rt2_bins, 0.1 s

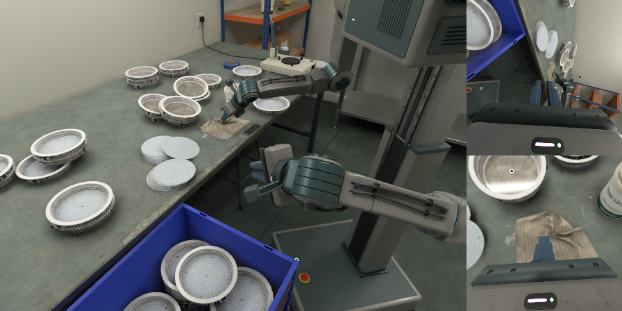R 443 -434 806, 40 -49 -78, -78 -63 0, 0. L 463 172 1003, 24 -83 -51, 10 -50 86, 12. Camera 607 657 1412, -15 -79 -59, -98 19 -1

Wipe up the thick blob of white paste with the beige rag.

0 128 128 128 128 128 128 255 128 128 128 128 128 128 226
